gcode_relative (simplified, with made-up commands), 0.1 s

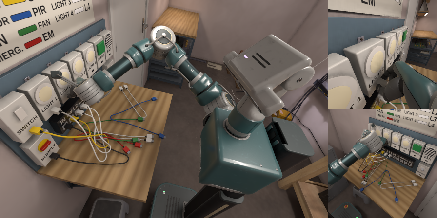R 679 -128 248, 63 6 -77, 22 -97 10, 5, tips 19 36 122, 14 68 126, 6 45 63, -10 43 56, -22 42 51. Base. Camera 253 313 738, 3 -71 -71, -97 -19 15

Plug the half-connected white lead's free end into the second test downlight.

G91 G1 X-0.7 Y-1.7 Z0.4 A0.0 B0.0 C0.0 S0.0
